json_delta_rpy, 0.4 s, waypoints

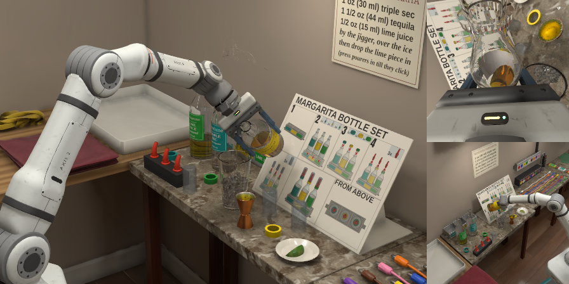R 716 236 202, 60 -31 -73, -74 13 -66, 77. Base. Camera 23 -1228 865, 33 86 -38, 93 -36 0

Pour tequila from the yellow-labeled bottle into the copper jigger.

{"arm": {"position": {"x": 8.9, "y": 48.5, "z": 8.3}, "rotation": {"roll": -14.5, "pitch": 0.9, "yaw": 23.2}, "grip": 0.61}}
